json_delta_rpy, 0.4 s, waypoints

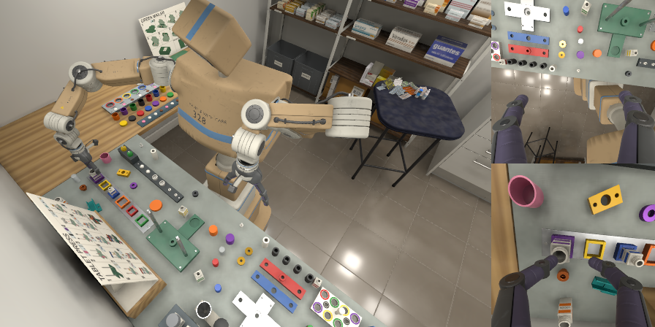R 385 -518 97, 0 0 -100, 11 99 0, 43, tips 0 -30 146, 0 30 146. L 288 242 395, 0 0 -100, 0 -100 0, 126, tips 0 75 146, 0 -74 147. Base. Camera 653 414 1081, -54 -26 -80, -48 87 4

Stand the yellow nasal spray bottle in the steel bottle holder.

{"right": {"position": {"x": -9.7, "y": 111.3, "z": 9.1}, "rotation": {"roll": 0.1, "pitch": 0.4, "yaw": 20.4}, "grip": 0.35, "thumb": {"thumb_x": 0.0, "thumb_y": -1.1, "thumb_z": 0.0}, "index": {"index_x": 0.0, "index_y": 0.8, "index_z": 0.0}}, "left": {"position": {"x": 0.0, "y": 0.2, "z": 0.0}, "rotation": {"roll": -0.1, "pitch": -0.1, "yaw": 0.0}}, "base": {"forward": 0.0, "left": -0.2, "turn_left": 0.0}}
